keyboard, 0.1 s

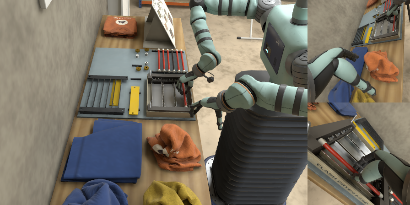R 184 884 1102, 0 100 0, -100 0 1, 8, tips 12 29 105, 20 49 106, 6 50 105. L 201 666 692, 0 100 0, 77 0 -64, 81, tips 13 10 103, 18 -89 104, 3 -90 105. Base. Camera 927, 3 66 75, 100 -5 0

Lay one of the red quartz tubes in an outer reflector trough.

R> z4 thumb 0 -1 0 index 0 2 0 middle 0 2 0
